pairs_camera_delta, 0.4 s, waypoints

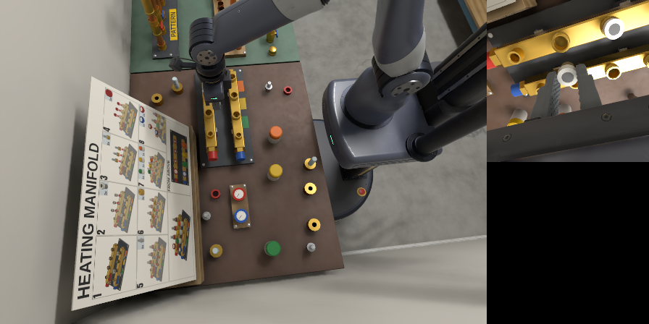R -77 -170 739, -2 31 95, -11 -95 31, 23. Base. Camera 801, 3 -31 -95

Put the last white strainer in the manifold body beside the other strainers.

position x=-27 y=+6 z=+4 rotation rx=-0.1 ry=-0.4 rz=+0.1 grip=-3 | base forward=+0 left=+0 turn_left=+0.0
